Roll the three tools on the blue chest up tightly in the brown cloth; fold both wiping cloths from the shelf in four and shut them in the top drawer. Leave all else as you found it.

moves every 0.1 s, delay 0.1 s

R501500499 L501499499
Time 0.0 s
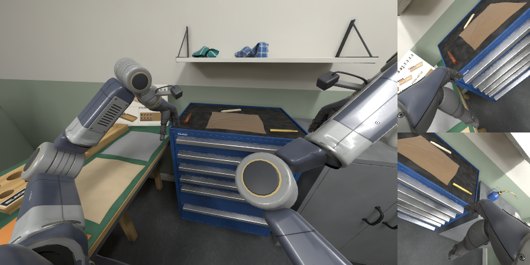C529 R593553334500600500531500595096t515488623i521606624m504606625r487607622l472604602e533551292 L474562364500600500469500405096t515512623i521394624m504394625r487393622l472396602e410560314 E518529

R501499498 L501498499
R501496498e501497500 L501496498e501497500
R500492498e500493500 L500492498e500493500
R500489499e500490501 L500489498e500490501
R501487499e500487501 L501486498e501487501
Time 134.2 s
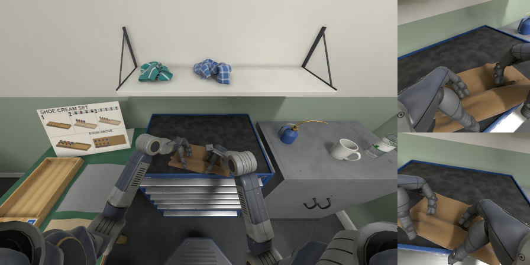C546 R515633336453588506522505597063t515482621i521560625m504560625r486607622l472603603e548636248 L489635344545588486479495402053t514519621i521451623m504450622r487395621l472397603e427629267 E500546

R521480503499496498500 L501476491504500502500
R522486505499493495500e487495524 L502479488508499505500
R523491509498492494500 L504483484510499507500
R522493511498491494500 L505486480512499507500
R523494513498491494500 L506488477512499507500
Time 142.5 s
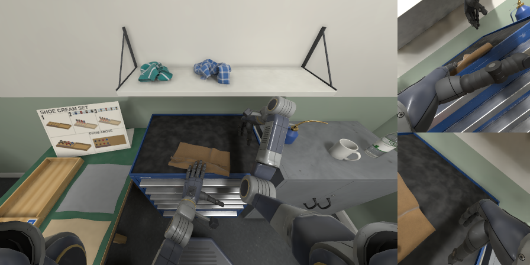C546 R556623364486597483480514597063t515482621i521560625m504560625r486607622l472603603e550617292 L503657315518587546485549414096t622497532i526360601m504347602r483355598l460377585e461620196 E500546

hold
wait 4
L500501503
L501502506
L501503507
L501503507
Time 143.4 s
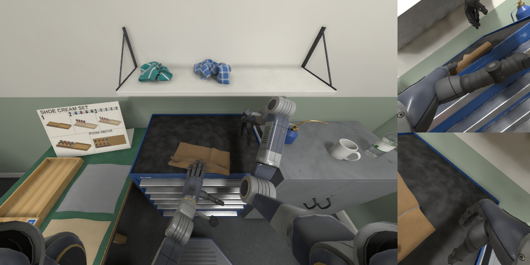C546 R556623364486597483480514597063t515482621i521560625m504560625r486607622l472603603e550617293 L504657317518587546485549414096t622497532i526359600m504346602r483355598l460376583e461622199 E500546

L501503507i500498497
L501503507
L501503507i500498497
L501502506i500498497
L501502504
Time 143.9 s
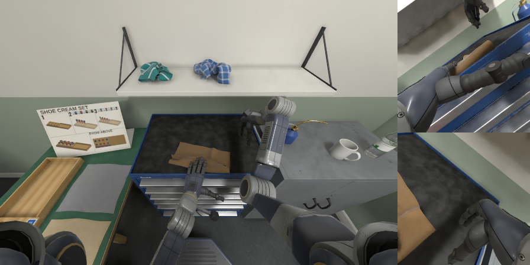C546 R556623364486597483480514597063t515482621i521560625m504560625r486607622l472603603e550617293 L505657321518587547485549414096t622497532i526358598m504346602r483355598l460376584e461625203 E500546

hold
Li500498497
hold
hold
L501501502
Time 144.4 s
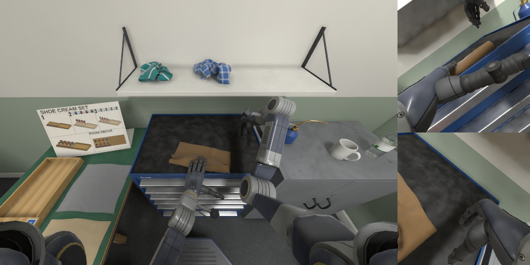C546 R556623364486597483480514597063t515482621i521560625m504560625r486607622l472603603e550617293 L505658322518587547485549414096t622497532i526357598m504346602r483355598l460376583e461625204 E500546

L501502506
L501502508
L501502508i501498497
L502502507m500498497
L502502507i500498497
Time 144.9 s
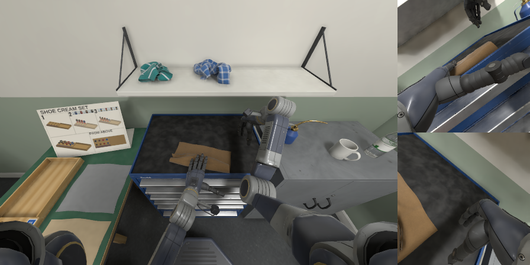C546 R556623364486597483480514597063t515482621i521560625m504560625r486607622l472603603e550617293 L506658326518587547485549414096t622497532i527356596m505345601r483354597l460377585e460628208 E500546

L501502507
L501502507i500498497
L500502504i500498497m500498497
hold
hold
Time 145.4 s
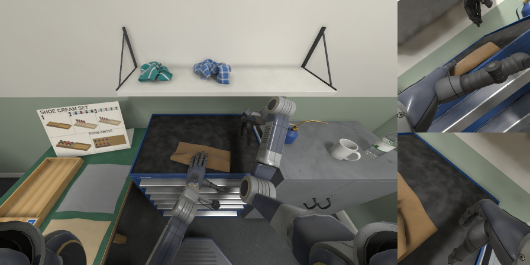C546 R556623364486597483480514597063t515482621i521560625m504560625r486607622l472603603e550617292 L506658329518587547485549414096t622497532i527355595m505345601r483354597l460377585e459630212 E500546

Li500498497m500498497
L500502501
L501502504498500500500
L501501507497500500500i500498497m500498497
L502501507497500501500
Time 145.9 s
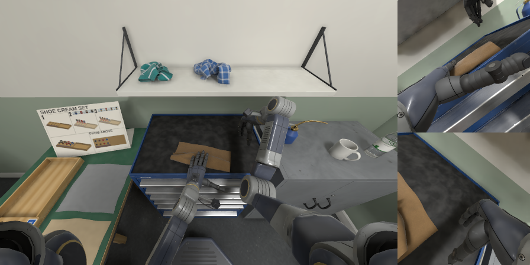C546 R556623364486597483480514597063t515482621i521560625m504560625r486607622l472603603e550617293 L507658331518587546485549414096t622497532i527354594m505345600r483354597l460377585e458631215 E500546

L502502507497500501500i500498497m500498497
L501502507497500500500m499498497
L501501506497500500500
L501501506497500500500m499498497
L500501505
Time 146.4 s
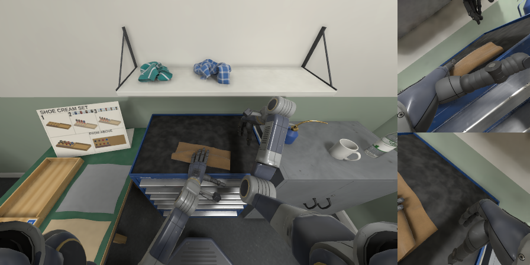C546 R556623364486597483480514597063t515482621i521560625m504560625r486607622l472603603e550617292 L508658334517589543485545412096t622497532i527353593m504344599r483354597l460377585e455634223 E500546

L500501502m500498497
hold
hold
hold
hold
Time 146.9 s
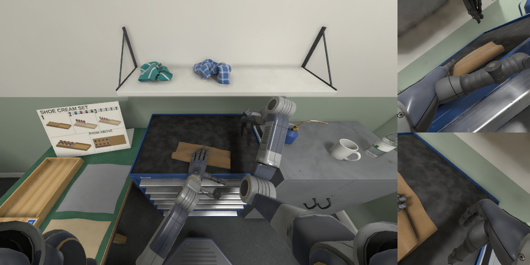C546 R556623364486597483480514597063t515482621i521560625m504560625r486607622l472603603e550617292 L508658336517589542485545412096t622497532i527353593m504344599r483354597l460377585e454635224 E500546

hold
L500486502496500501500
L500473505494500502500
L499474507492501502500
L498481508490501502500
L498483509488501503500
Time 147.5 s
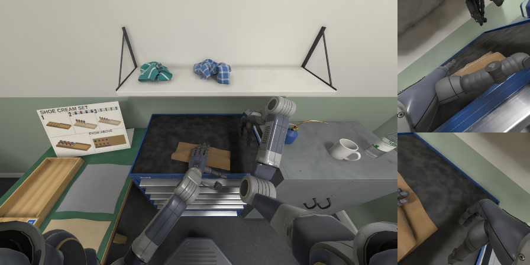C546 R556623364486597483480514597063t515482621i521560625m504560625r486607622l472603603e550617292 L508649338515593533483535408096t622497532i527354594m504344599r483355597l460377585e439636249 E500546

L499485513487501504500
L500488514489502504500
L501493507494501502500i500499498
L500497501498500500500
hold
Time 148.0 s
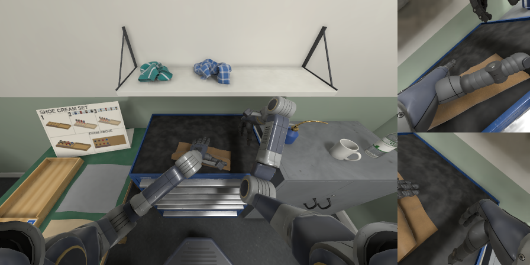C546 R556623364486597483480514597063t515482621i521560625m504560625r486607622l472603603e550617292 L507644342510598515480517404096t622497532i527354594m504344599r483355597l460377585e435629271 E500546

Li500498497
Li498505506m500503504r501506506l502501502
Li497505506m500505507r502506506l504501502
L500500499i497505505m499506507r503506506l505501502
Li498505505m499506507r502506505l503501502
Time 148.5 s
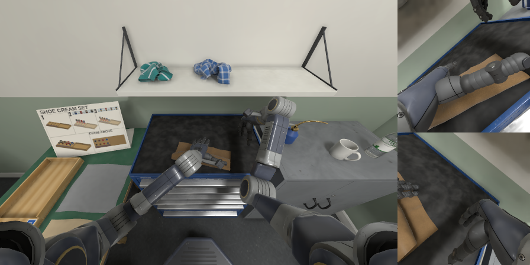C546 R556623364486597483480514597063t515482621i521560625m504560625r486607622l472603603e551617292 L507644343510598515480517404096t622497532i525361602m504348604r484360603l463378587e435629271 E500546

Li499505505m500506506r501506505l502502502
Li499505505m500506506r501506505
Li499505504m500506506r501507505l500502502
Lm500507506r501507505l500502502
Li500503502m500507506r500507505
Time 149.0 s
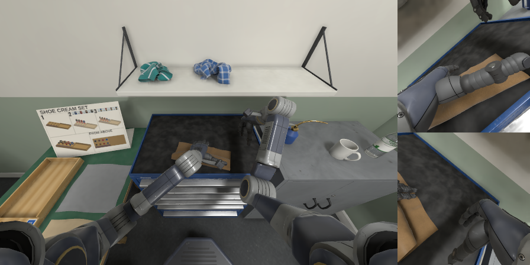C546 R556623364486597483480514597063t515482621i521560625m504560625r486607622l472603603e550617292 L507644343510598515480517404096t622497532i523369610m504357613r486370611l465380589e435630271 E500546

Li500503502m500506505r500507504l500502502
Li500503502m500505504r500507504l500502502
Li500503502m500502501r501507504
Li500503502m500499499r501507504l501502502
L499500498i500503502m500497498r501507503l501502502
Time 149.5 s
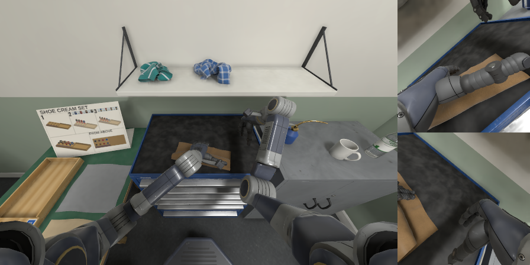C546 R556623364486597483480514597063t515482621i521560625m504560625r486607622l472603603e550617292 L507644343510598515480517404096t622497532i522374613m504366620r487381617l465383592e435630271 E500546

L499503497i500503502m500497498r500508503
L499505496i500503502m500497498r500506502l500502502
L499505495i500503502m500498499r500506502l500502502
L499504495i500503502r500504501l500502502
Li500503502l500502502
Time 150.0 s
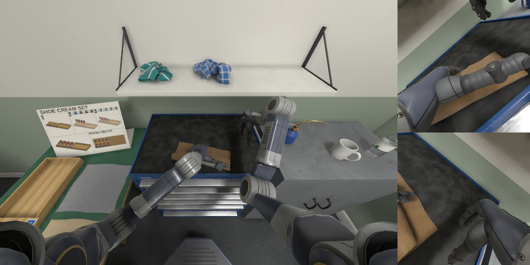C546 R556623364486597483480514597063t515482621i521560625m504560625r486607622l472603603e550617292 L507646341510598515480517404096t622497532i522378616m504363618r487391621l466386595e435631268 E500546

Li500503502m500498498l501503503
Li499503502l501504503
Li499503502m500497498
Li500503502l500502502
Li500503502l500502502
